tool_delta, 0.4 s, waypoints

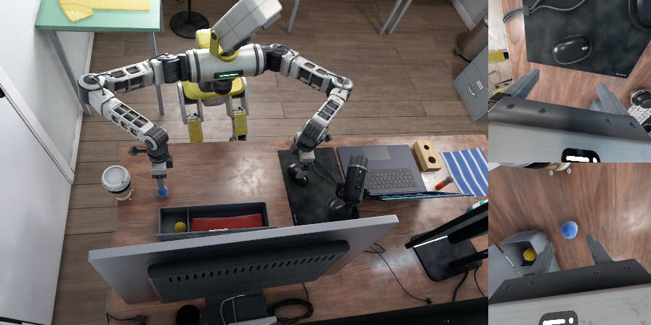R -159 1124 547, 3 98 -21, -11 21 97, 63. L 338 1084 633, 0 100 0, 10 0 -100, 110. Base. Camera 1216, 11 86 49, 99 -12 0

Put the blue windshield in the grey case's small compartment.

R501501565499500500500 L500500500 B500500500
